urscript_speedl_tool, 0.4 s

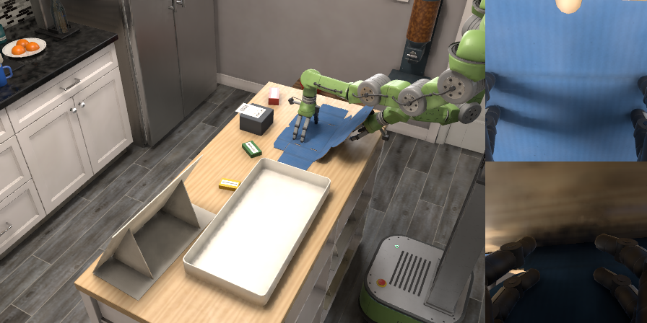R 462 1199 1639, -54 71 46, -64 0 -76, 55, tips 18 -36 147, 18 35 147, -18 36 146, -18 -35 147. L 267 1239 1705, -1 100 1, 49 0 87, 126, tips 19 75 146, 18 -75 147, -18 -76 146, -18 76 146. Base. Camera 2133, 0 64 77, 100 1 0

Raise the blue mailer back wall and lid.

speedl(in_tool([-0.040, -0.054, 0.067, -0.08, 0.01, -0.07]), a=5) # right
rq_move(143) # right
set_thumb([0.000, 0.000, 0.000]) # right
set_index([0.000, 0.000, 0.000]) # right
set_middle([0.000, 0.000, 0.000]) # right
set_ring([0.000, 0.000, 0.000]) # right
speedl(in_tool([0.000, 0.000, 0.000, 0.00, 0.00, 0.00]), a=5) # left
rq_move(14) # left
set_thumb([0.000, 0.000, 0.000]) # left
set_index([0.000, 0.003, 0.000]) # left
set_middle([0.000, 0.003, -0.002]) # left
set_ring([0.000, -0.003, 0.000]) # left
set_base([0.000, 0.000, 0.000])
